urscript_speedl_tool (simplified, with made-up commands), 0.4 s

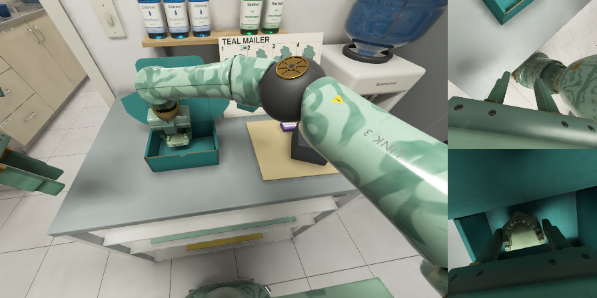R -157 392 383, -2 99 17, 99 -1 14, 70. L -308 256 143, 42 91 7, 68 -26 -68, 44. Base. Head -8 50. Camera 454, 0 77 64, 100 0 0

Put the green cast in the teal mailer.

right: speedl(in_tool([-0.015, -0.001, 0.090, 0.00, 0.00, 0.00]), a=5)
right: rq_move(107)
left: speedl(in_tool([0.000, 0.000, 0.000, 0.00, 0.00, 0.00]), a=5)
left: rq_move(152)
set_base([0.000, 0.000, 0.000])
set_head([0.00, 0.00])
